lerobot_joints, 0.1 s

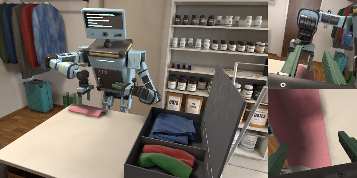R joints 115 22 -104 112 -93 77 1, 403 -50 902, 0 1 -100, 100 -1 0, 94. L joints 28 32 7 116 -50 78 -60, 382 196 1063, -2 -99 15, -100 2 0, 40. Torso joints 439. Base. Camera 1450 672 1467, -89 -28 -35, -32 95 4
{"right_j1.pos": 115.0, "right_j2.pos": 22.3, "right_j3.pos": -103.6, "right_j4.pos": 112.4, "right_j5.pos": -93.4, "right_j6.pos": 76.9, "right_j7.pos": 0.6, "right_grip.pos": 86, "left_j1.pos": 28.3, "left_j2.pos": 31.5, "left_j3.pos": 6.5, "left_j4.pos": 115.9, "left_j5.pos": -50.4, "left_j6.pos": 78.4, "left_j7.pos": -60.4, "left_grip.pos": 36, "t1.pos": 438.7, "forward.pos": 0.0, "left.pos": 0.0, "turn_left.pos": 0.0}

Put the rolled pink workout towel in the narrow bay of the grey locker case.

{"right_j1.pos": 113.0, "right_j2.pos": 21.9, "right_j3.pos": -104.9, "right_j4.pos": 111.5, "right_j5.pos": -95.8, "right_j6.pos": 75.7, "right_j7.pos": 0.8, "right_grip.pos": 86, "left_j1.pos": 28.3, "left_j2.pos": 31.5, "left_j3.pos": 6.5, "left_j4.pos": 115.9, "left_j5.pos": -50.3, "left_j6.pos": 78.4, "left_j7.pos": -60.4, "left_grip.pos": 36, "t1.pos": 438.7, "forward.pos": 0.0, "left.pos": 0.0, "turn_left.pos": 0.0}
